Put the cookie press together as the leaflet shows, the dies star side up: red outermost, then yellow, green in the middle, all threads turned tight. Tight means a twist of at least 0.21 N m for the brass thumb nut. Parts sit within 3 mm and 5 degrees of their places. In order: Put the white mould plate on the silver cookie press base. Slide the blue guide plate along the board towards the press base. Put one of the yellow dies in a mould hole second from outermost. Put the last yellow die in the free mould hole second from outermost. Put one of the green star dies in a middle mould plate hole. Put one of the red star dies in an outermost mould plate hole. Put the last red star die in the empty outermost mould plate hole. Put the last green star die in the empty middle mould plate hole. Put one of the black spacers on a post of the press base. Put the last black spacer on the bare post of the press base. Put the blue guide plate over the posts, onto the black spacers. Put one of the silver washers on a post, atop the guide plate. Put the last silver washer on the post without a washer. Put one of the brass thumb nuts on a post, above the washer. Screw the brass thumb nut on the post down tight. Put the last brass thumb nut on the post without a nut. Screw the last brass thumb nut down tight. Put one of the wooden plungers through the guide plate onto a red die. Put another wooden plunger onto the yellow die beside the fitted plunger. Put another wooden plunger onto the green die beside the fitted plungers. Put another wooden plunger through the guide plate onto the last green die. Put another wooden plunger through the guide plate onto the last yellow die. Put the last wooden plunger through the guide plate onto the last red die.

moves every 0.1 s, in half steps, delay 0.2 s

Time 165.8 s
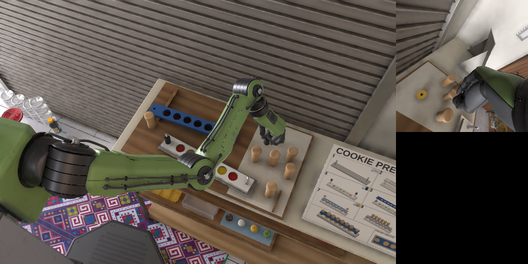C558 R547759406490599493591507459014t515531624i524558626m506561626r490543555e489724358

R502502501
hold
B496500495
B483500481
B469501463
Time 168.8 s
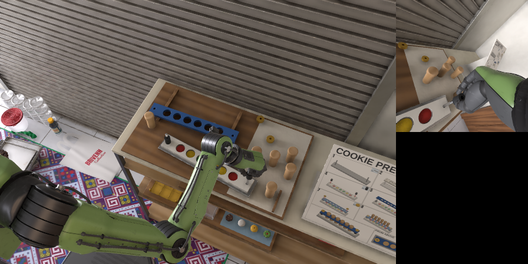C558 R531767377503599490599498513014t515531624i524558626m506561625r490543555e472738314

hold
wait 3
R497502501
hold
hold
hold
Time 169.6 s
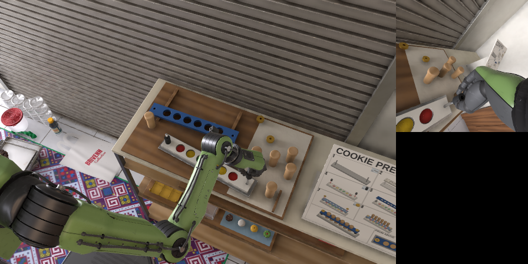C558 R531767378503599490599499513014t515531624i524558626m506561626r490543555e472738315

R498504503500498500500
R495506504
R496510502500498500500
R499510502500498500500
R499512502500498500500
R499512502500498500500
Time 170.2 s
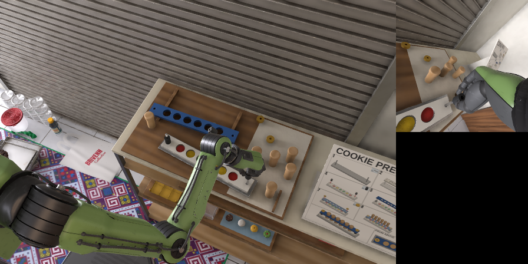C558 R530768378503599490599499515014t515531624i524558626m506561625r490543555e472739314

hold
hold
R497504501t502509497
hold
hold
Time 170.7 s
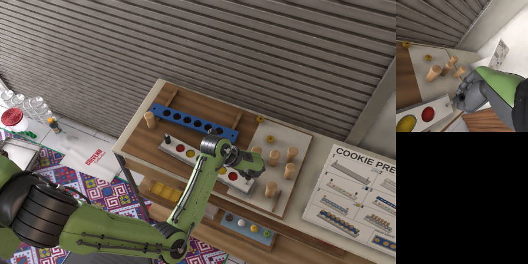C558 R530770378503599490599499516014t515531624i524559626m506561625r490543555e471739314

R499502502
R499504502
R499518502
R499534502501498503500
R501544503501496503500
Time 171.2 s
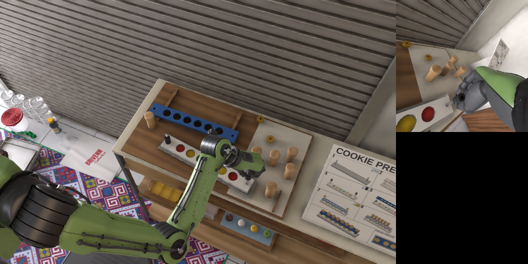C558 R531770378503599490599499516014t516531624i524559626m506561625r490543555e471739314

R499550502500492500500
R499544502500492500500
R497534501500494500500t499508499i499496499m500496499
R497520501500496500500t499507499m500497499r500500501
Rt499506499r500500502
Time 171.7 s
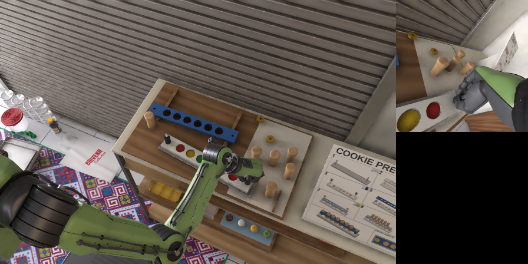C558 R531781378502600490598500521013t517532624i524559626m506561625r490543555e468741313

Rt499507498m500496498
hold
Rt500505499i499497499m500496499
R499504502t500502500i500499500m500499500
Rt500499500i500501500m500501500
Rt500498500i500502500m500502500
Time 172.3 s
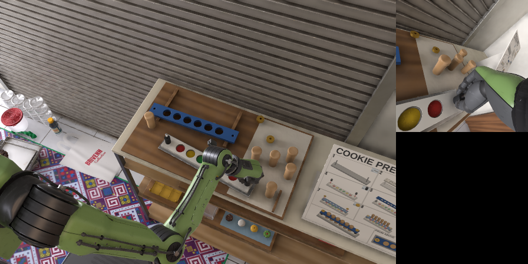C558 R531782378502599490598500522014t516532624i524559626m507562626r490543557e468742313

R497502505500498500500t500497500i500503500m500503500
R485500524499492502500t500496500i500504500m500504500
R471498546500486504500t500489500i500513500m500511500r500498504
R459504566500478507500t500482500i499516499m500518499r500498506
R451510578500470507500t499482499i499519499m500518499r500498506
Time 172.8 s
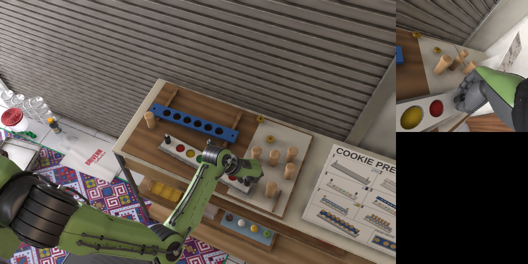C558 R529782380502599490597501525021t516528625i524563626m507567626r490543557e467742314

R447512580500468507500i500514499r500499504
R445508581501468506500t500494500m500504500r500500503
R443506583502466504500r500500502
R442502582502466504500
R442498582503468502500
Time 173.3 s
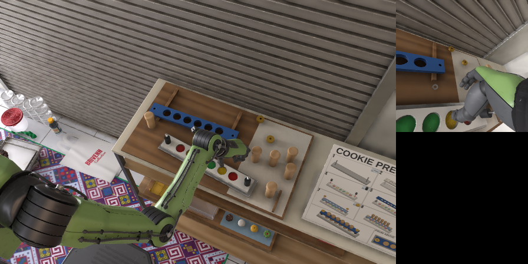C558 R516784399498599490587507549063t515508624i524586625m507587625r490540565e460745328

R441494579504468500500
R441492576503468499500
R439486578503468499500
R438484577504468498500
R437484574507470497500
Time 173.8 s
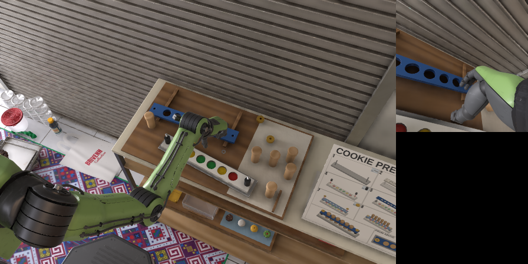C558 R501782421500600492567506574065t515507625i524586625m507587625r490540566e451744342

R439490571507470497500
R445500562505472496500
R463520540504482498500
R482532517
R495524504
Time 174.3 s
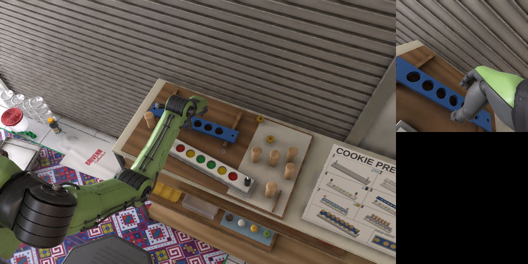C558 R485779441505600496543501590065t515507625i524586625m507587625r490540566e443741355

R500510500
hold
hold
hold
R500514500
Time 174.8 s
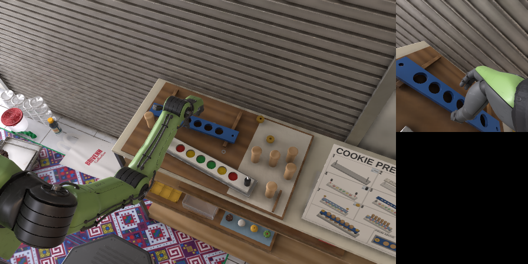C558 R483783443505600497540500592065t515507625i524586625m507587625r490540566e441741355

R497524501501498498500
R497526501
R498526499500500500500
R500524500
R500522500
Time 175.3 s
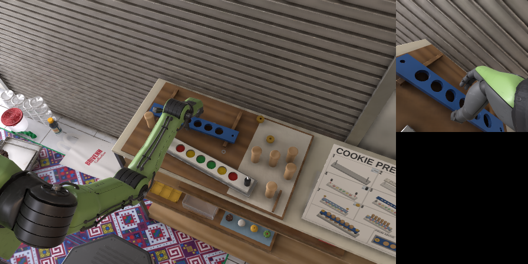C558 R483787443506600498539500592065t515507625i524586625m507587625r490540566e441742355

R500512500
R500506500
hold
hold
Rt500504500i500495500m500496500
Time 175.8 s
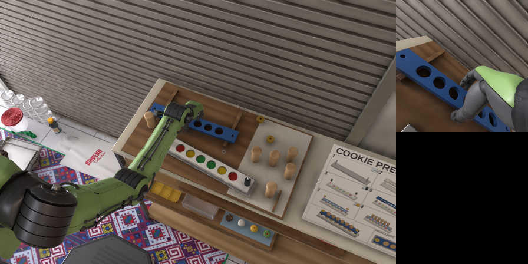C558 R483791443505600498540500592065t515507625i524586625m507587625r490540566e441742355

Ri500494500m500495500
Rt500504500i500494500m500495500
Rt500504500i500495500m500495500
Ri500495500m500495500
Rt499504500i500499500m500495500
Rt499504500i500501500m500495500
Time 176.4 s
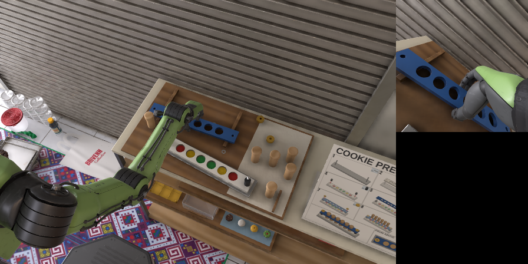C558 R483791443505600498540500592052t516512625i524579625m507580626r490540566e441742355

Rt500504499i500498500m500497499
Rt501516497i499491499m499492497r500500498
Rt502528494i499486498m499487496r500500497
R500498500t502531492i499485497m499485495
R500480500t502532492i499483497m500483495r500500497
R502458501r500500497
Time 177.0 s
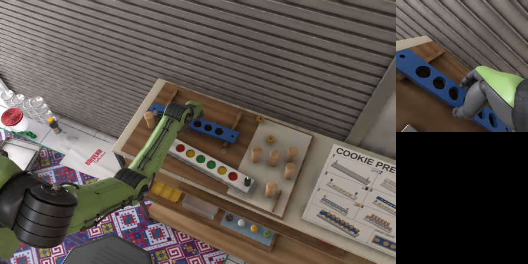C558 R483791443505600498540500592047t515515624i524577625m506577625r490540564e441742355

R502434501i498483497
R500416500t503532492i498484497r500501497
R500420500
R500438500
R502466501r500501497
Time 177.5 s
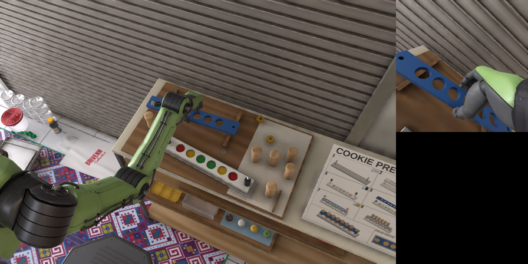C558 R483775443506600498540499592046t515515624i524576625m507576625r490541559e441741356

hold
R500500500
hold
B500500499
B497500491
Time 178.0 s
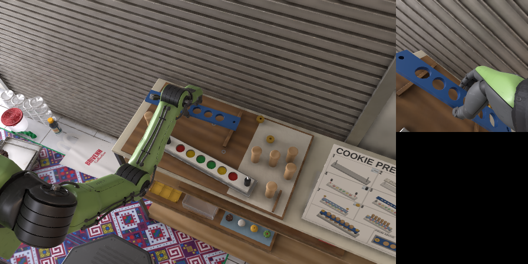C558 R483768443506600498540500592046t515515624i524576625m507576625r490542556e442740357

R500502500 B492500476
R502500497 B488500458
B484501443
R501498494 B481501435
B480501433
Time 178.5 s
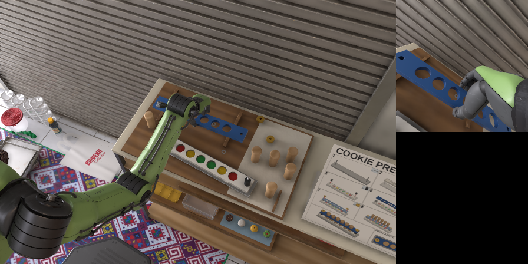C558 R492769430505600497548500588046t515515624i524576625m507576625r490542556e444740350

R498500499500500500500 B481501435
B483501442
R499502502 B487501454
B492501471
R501504504
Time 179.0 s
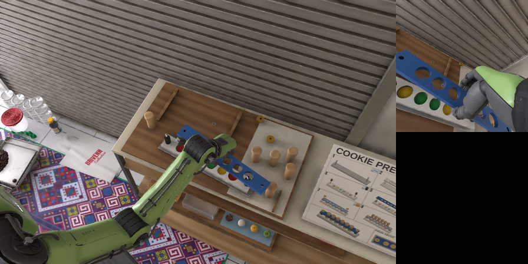C558 R510768390505600496567500575046t515515624i524576625m507576625r490542556e445740323

R500504508
hold
R500500500
hold
hold
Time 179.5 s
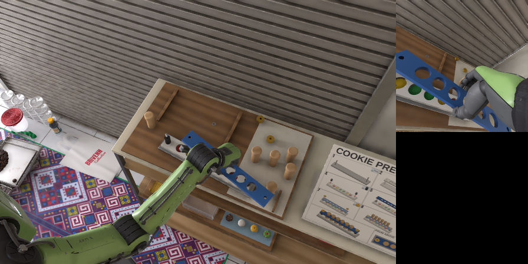C558 R512769385504600496569500572046t515515624i524576625m507576625r490542556e444740318

hold
R497502505500498500500t504533492m499484496r500501500
R481506521500492500500
R461508537500486502500
R446510550502480502500
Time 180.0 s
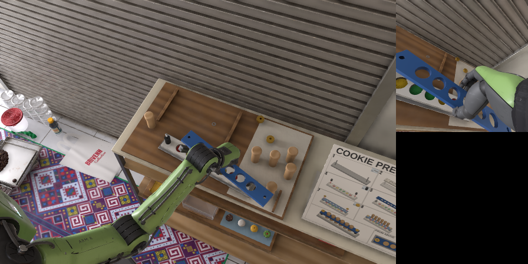C558 R511769385504600496568500573046t516515624i524576625m507576625r490543556e444740318

R439508556502478502500
R447508548502482502500
R462504533502486502500
R478502518
hold
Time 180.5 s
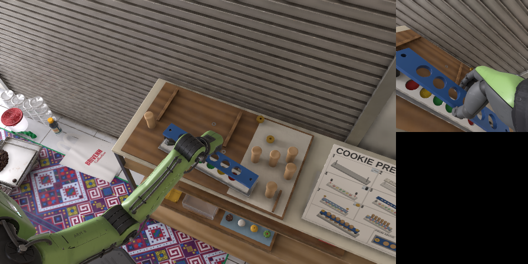C558 R498771398503600497555501584046t517515624i524576625m506576625r490543556e437739325

hold
hold
hold
R500504500500498500500t501532491
R500504500498496498500
R500504500
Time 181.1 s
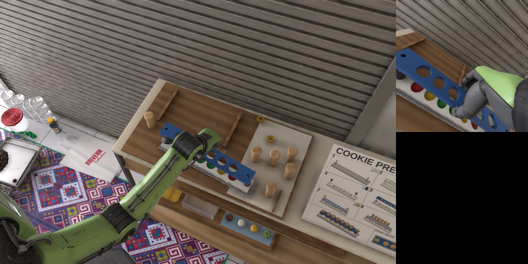C558 R496771400503600498553501585046t517515624i524576625m506576625r490543556e436739327

R500504500498498498500
R500506500498496500500
hold
R500502500500498498500
hold
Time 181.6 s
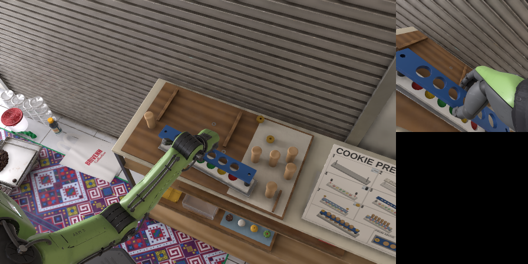C558 R496772400504600496550502587046t516515624i524576625m506576626r490543556e436739327

R500500500500500500500
hold
hold
hold
hold
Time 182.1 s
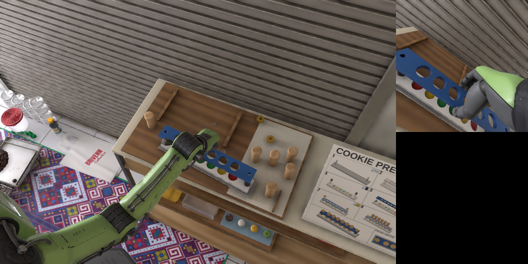C558 R496772400505600496550501587046t516515624i524576625m506576626r490543556e436739327

hold
R500502498
hold
R500500498
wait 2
R500500500500502500500
R500498500502502502500
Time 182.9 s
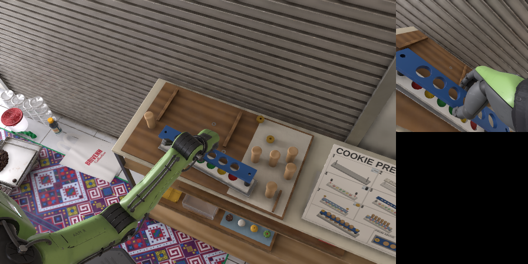C558 R496772399505600496550501587046t516515624i524576625m506576626r490543556e436739327

hold
hold
R500500500500500500500
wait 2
R498502500
R498504498
R498508500
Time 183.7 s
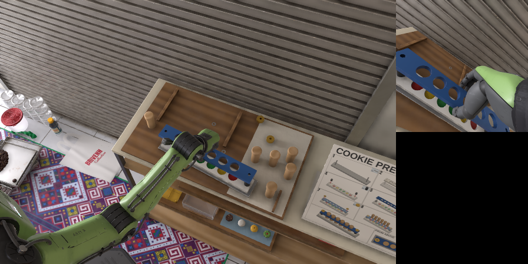C558 R496771399504600496551501586046t516515624i524576625m506576626r490543556e436739327

R500512500
R500514500
R500514500
hold
hold
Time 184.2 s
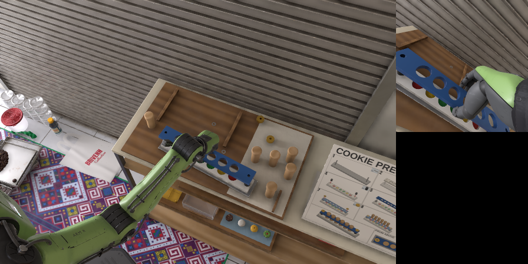C558 R496774399504600496551501586046t516515624i524576625m506576626r490543556e435740326

hold
R500512498502502498500t501532492
R500524498
R500528500500500500500
R500522500
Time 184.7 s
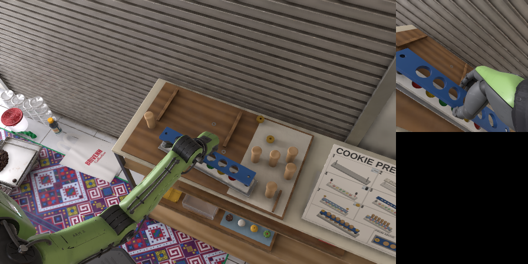C558 R496776399504600497551500586046t515515624i524576625m506576626r490543556e435740326

R500512500
hold
hold
R500504500t501516498i499492499m500492498
Rt500499500i500499500m500499500
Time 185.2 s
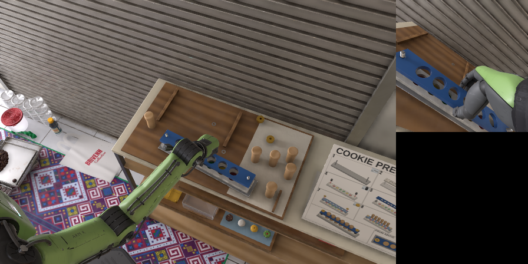C558 R496779399504600497551500586046t515515624i524576625m506576626r490543556e435741325

Rt500499500i500502500m500501500
Rt500498500i500503500m500503500
Rt500498500i500504500m500504500
Rt500493500i500507500m500508500r500499502
Rt500496500i500505500m500506500r500498506
Rt500498500m500503500r500497507
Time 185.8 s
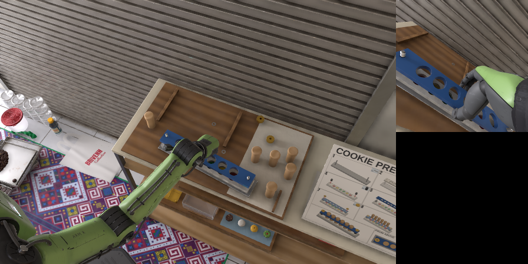C558 R496780399504600497551500586054t515511624i524580625m506580626r490543556e434741325

Rt500501500r500498506
Rr500499504
Rt500501500
Rr500500502
hold
hold
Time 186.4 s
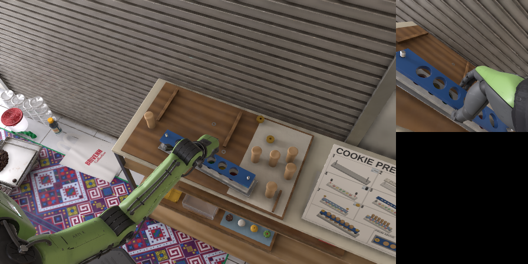C558 R496780399504600497551500586061t515509624i524584625m507585626r490540565e434741325

R502490500
R502478500
R502470500500498500500
R500468498
R500480498
R500494500
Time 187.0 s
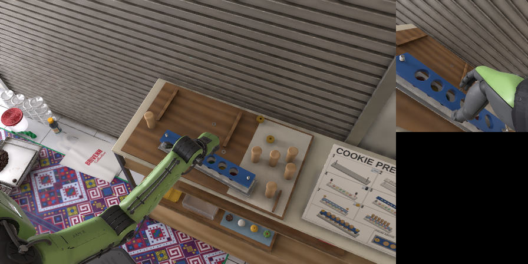C558 R496775399505600497551500586061t515509624i524584625m507585626r490540566e435740326

hold
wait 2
Rt500498500i499503500m499495498
Rt500492501i497510501m498481489
Rt500484500i495514500m499463468
Rt500483499i494517498m500467460
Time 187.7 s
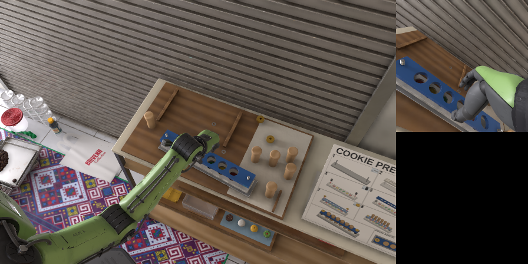C558 R496772399505600497551500586061t515508624i523585625m506583625r490540566e435740326

Rt500488498i494511498m501482464
Rm501495480
hold
Ri500501500m500500497
Rm500500499
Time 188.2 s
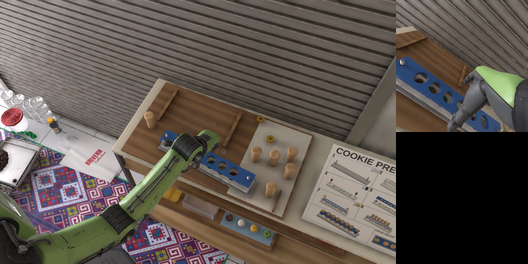C558 R496772399505600497551500586071t515489623i515605624m506544577r490540566e435740326

hold
B500500501
B502500507
B505500519
B508500530
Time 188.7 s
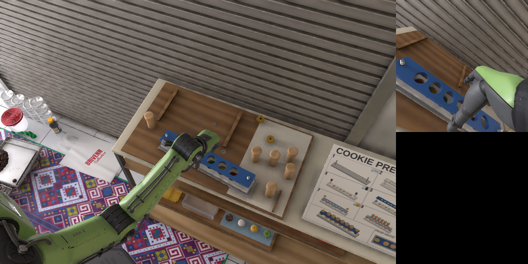C558 R496772399505600497550500586071t515488623i515605624m506544575r490540566e435740326

R501504504 B511500540
B514501550
R499504502 B516501558
R499504502 B517501563
R499502502 B518501568
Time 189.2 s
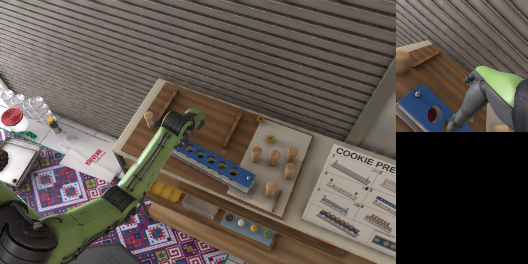C558 R482772424505600498536500593071t515488623i515605624m506544575r490540566e434740340

B519501571
B519501572
B518501571
B517501567
B516501562
